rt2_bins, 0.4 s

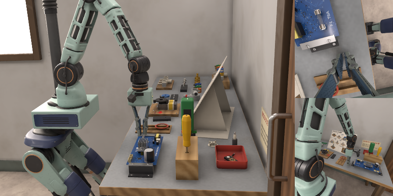R 360 -104 28, -1 0 -100, -100 -2 1, 8. Base. Camera 612 -1420 556, -16 95 -28, 99 15 -5

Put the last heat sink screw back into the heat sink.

0 128 127 133 128 128 128 242 128 128 128
